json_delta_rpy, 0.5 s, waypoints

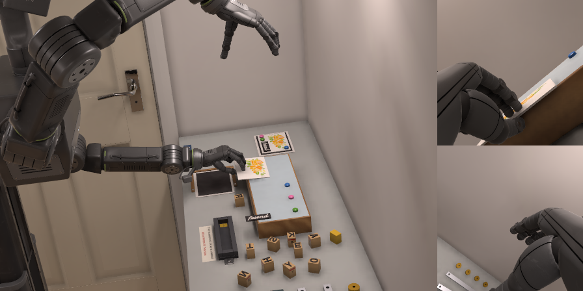R 533 -177 600, 0 0 -100, 100 0 0, 81, tips 13 -10 103, 18 89 104, 3 90 105, -11 90 102, -24 88 86. L 513 306 58, 71 0 -70, -70 0 -71, 6, tips 13 -30 104, 19 -48 104, 5 -50 105, -8 -34 53, -18 -33 47. Base. Camera 424 -1541 1114, 2 89 -46, 99 -8 -11

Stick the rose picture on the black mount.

{"right": {"position": {"x": -0.2, "y": -0.1, "z": 0.1}, "rotation": {"roll": 0.0, "pitch": -0.1, "yaw": 0.0}}, "left": {"position": {"x": -0.2, "y": -0.4, "z": 8.6}, "rotation": {"roll": 0.0, "pitch": 0.2, "yaw": 0.0}, "grip": 0.00, "thumb": {"thumb_x": 0.9, "thumb_y": -9.0, "thumb_z": -2.8}, "index": {"index_x": -0.7, "index_y": 4.3, "index_z": -1.6}, "middle": {"middle_x": -0.6, "middle_y": 7.0, "middle_z": -2.9}, "ring": {"ring_x": 0.0, "ring_y": 0.1, "ring_z": -3.1}, "little": {"little_x": 0.5, "little_y": -0.5, "little_z": -2.9}}}
